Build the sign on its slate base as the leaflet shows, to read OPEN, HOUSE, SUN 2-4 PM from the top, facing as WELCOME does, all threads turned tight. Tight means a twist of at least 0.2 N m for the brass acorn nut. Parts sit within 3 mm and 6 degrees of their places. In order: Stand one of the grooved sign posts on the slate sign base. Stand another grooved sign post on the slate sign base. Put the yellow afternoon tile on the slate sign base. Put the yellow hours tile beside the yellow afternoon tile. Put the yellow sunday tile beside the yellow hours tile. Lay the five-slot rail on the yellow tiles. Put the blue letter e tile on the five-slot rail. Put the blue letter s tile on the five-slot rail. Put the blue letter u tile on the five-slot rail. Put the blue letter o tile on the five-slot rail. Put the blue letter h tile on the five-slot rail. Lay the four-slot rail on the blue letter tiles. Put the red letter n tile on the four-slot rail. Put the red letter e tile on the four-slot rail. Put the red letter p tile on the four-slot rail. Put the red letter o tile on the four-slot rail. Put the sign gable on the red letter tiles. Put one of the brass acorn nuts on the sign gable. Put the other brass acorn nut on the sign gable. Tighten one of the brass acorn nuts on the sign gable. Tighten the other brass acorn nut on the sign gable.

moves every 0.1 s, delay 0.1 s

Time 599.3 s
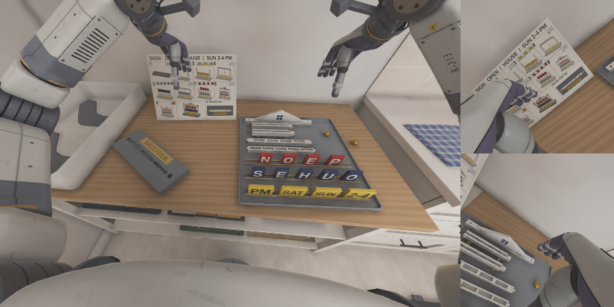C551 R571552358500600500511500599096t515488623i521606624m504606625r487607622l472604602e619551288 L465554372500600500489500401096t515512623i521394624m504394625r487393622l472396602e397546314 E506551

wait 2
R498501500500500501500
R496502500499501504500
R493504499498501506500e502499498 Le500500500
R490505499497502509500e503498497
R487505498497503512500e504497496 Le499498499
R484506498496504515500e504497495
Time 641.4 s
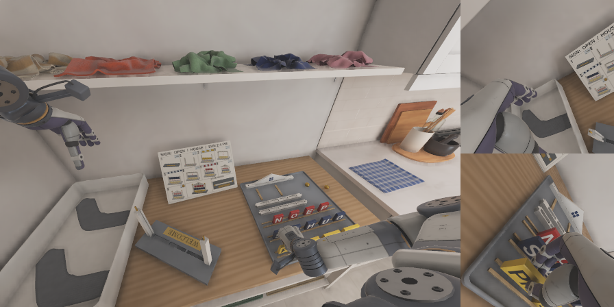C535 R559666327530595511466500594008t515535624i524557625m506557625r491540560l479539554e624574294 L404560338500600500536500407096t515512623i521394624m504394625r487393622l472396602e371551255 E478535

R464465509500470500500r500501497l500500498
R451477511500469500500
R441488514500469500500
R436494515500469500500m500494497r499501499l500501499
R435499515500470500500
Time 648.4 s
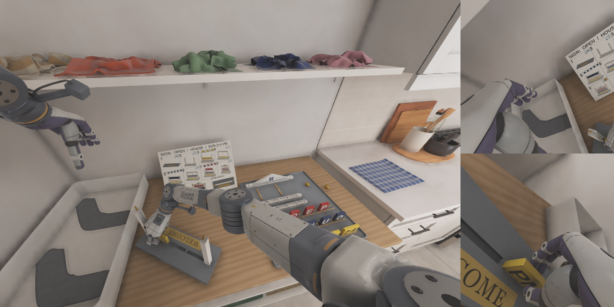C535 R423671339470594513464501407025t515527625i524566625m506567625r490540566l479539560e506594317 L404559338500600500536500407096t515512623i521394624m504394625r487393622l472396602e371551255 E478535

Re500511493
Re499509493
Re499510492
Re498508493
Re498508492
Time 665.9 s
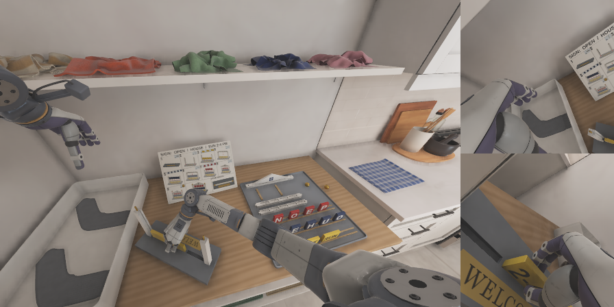C535 R443672331466594506465493407024t515527624i524566625m506566625r490540566l479539560e532620309 L404559338500600500536500407096t515512623i521394624m504394625r487393622l472396602e371551255 E478535

R507478502499504500500
R516481503498508500500
R533485505496516500500
R548488508495525499500
R560492510494531499500
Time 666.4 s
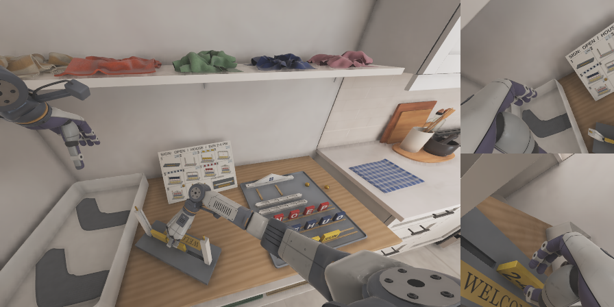C535 R449663332467594507455491411024t515527624i524566625m506566625r490540566l479539560e542622309 L404559338500600500536500407096t515512623i521394624m504394625r487393622l472396602e372551255 E478535

R564493510494533499500
R566495510494534499500e569510467
R566495510494535499500
R565496510493535499500
R565497511493534499500
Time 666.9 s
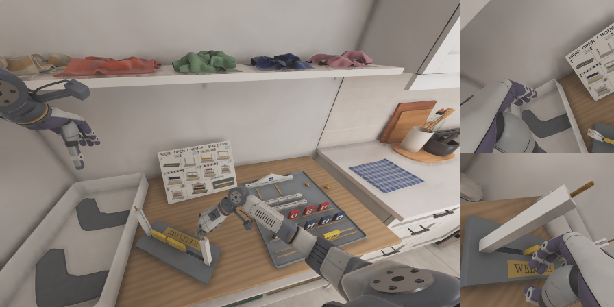C535 R480660337474596514415485450024t515527624i524566625m506566625r490540566l479539560e574628296 L404559338500600500536500407096t515512623i521394624m504394625r487393622l472396602e371551255 E478535

R565497511493534499500e552492461
R566497510494535499500e548489459
R566497509494535499500e543487458
R566497508494534498500e537485459
R566497508494533498500e530486459
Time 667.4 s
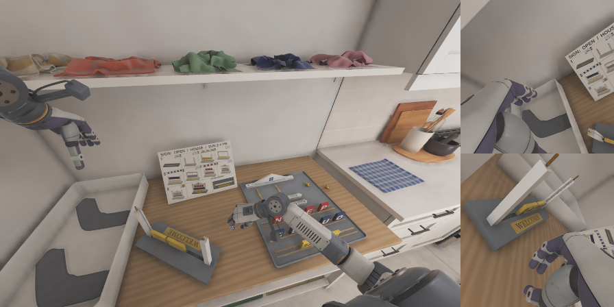C535 R516658342485598515402483513024t515527624i524566625m506566625r490540566l479539560e603622273 L404559338500600500536500407096t515512623i521394624m504394625r487393622l472396602e371551255 E478535

R566498508494533498500e524488459
R566499506494533499500e518490460
R566499505494533499500e512493461
R567500504494531499500e507495463
R567501503494529499500e503496467
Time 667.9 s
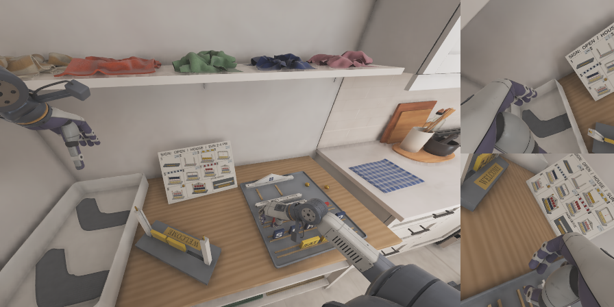C535 R548657344494599511424488564024t515527624i524566625m506566625r490540566l479539560e611617253 L404559338500600500536500407096t515512623i521394624m504394625r487393622l472396602e371551255 E478535

R568503501494528498500e501496470
R567504499495526498500e500496474
R567506498495522499500e501496477
R567508497496519499500
R566510496497516499500
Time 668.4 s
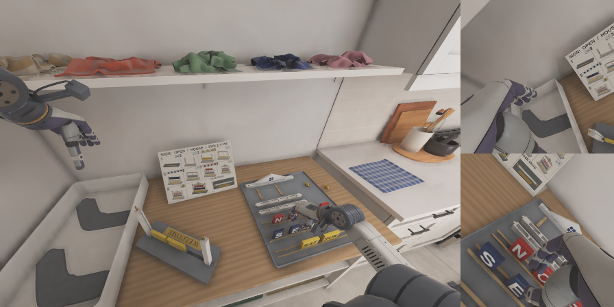C535 R581658344498600504457496590024t515527624i524566625m506566625r490540566l479539560e612615241 L404560338500600500536500407096t515512623i521394624m504394625r487393622l472396602e371551255 E478535

R565512495498513499500
R562515494498509499500
R557516495498506499500
R544514496499504499500
R530511498
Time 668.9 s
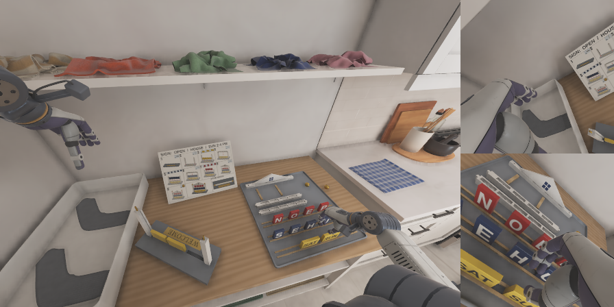C535 R609664341500600501473499596024t515527624i524566625m506566625r490540566l479539560e614612237 L404559338500600500536500407096t515512623i521394624m504394625r487393622l472396602e371551255 E478535

R514506499
R505502500
hold
R500500500500500500500
hold
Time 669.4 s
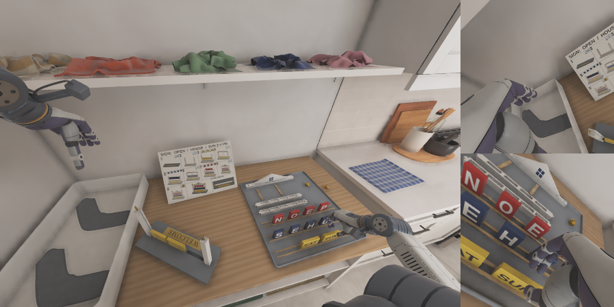C535 R617666341500600501475500597024t515527624i524566625m506566625r490540566l479539560e615611237 L404559338500600500536500407096t515512623i521394624m504394625r487393622l472396602e371551255 E478535

hold
R499509500
R499517500t500505500i500497501m500495500
R499522499
R500519500t500505500i500496500m500495500
R500513500t500505500i500494500m500495500
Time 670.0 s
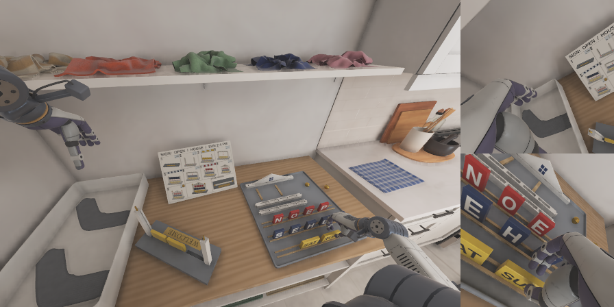C535 R617673341500600500475500597017t515531624i524564626m506562625r490540566l479539560e613613238 L404559338500600500536500407096t515512623i521394624m504394625r487393622l472396602e371551255 E478535

Rt500504500i500494500m500495500
Rt500504500i500494500m500495500
Rt500499500i500493500m500500499
Rt500504499i499498499m500498499
Rt501510497i499497498m500497498r500500498l500501498
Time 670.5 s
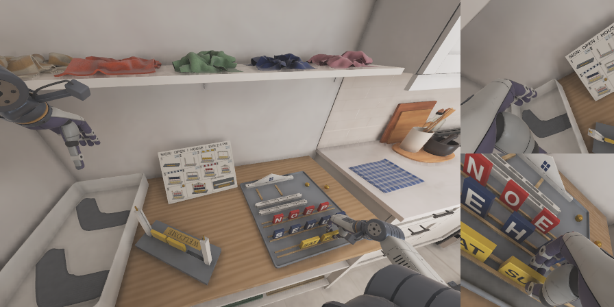C535 R617675341500600501475499597010t515533625i525557626m507558626r490540566l479539560e613614238 L404559338500600500536500407096t515512623i521394624m504394625r487393622l472396602e371551255 E478535

Rt502515495i498496497m499494498r500500497l500500497
hold
Rt501512496i499494498r500500497l501500497
R500494500i499493498r500500497
R500484500l501501498
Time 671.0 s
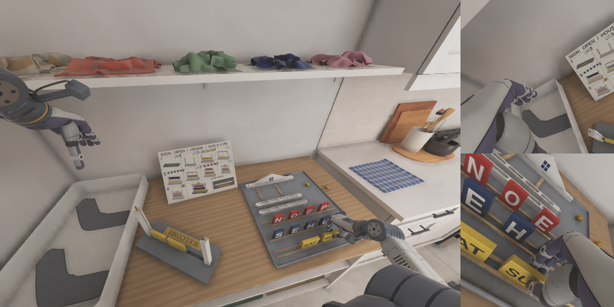C535 R617675341500600500475500597008t515535624i524558625m506558625r491540563l479539557e613614238 L404559338500600500536500407096t515512623i521394624m504394625r487393622l472396602e371551255 E478535

R496470499500499500500m500493497r500500497l500500498
R488457498500497500500
R473453498500493500500r499500497l500500498
R456459498499487500500
R441471498499480500500
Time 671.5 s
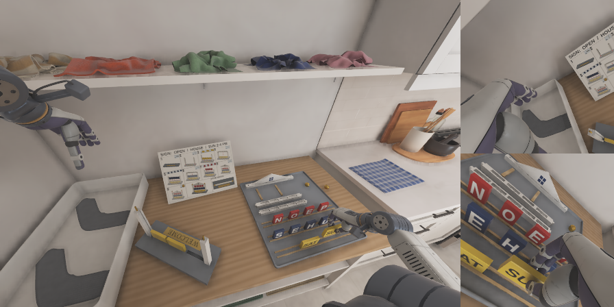C535 R610658340500600501469499595008t515535624i524557626m506557625r490540558l479540553e617608237 L404559338500600500536500407096t515512623i521394624m504394625r487393622l472396602e371551255 E478535

R434483499500476500500r500501499l500501499
R430491500500472501500
R430495502500470501500
R430497502499468501500i499494498r500501499l500501499
R430499503500466500500
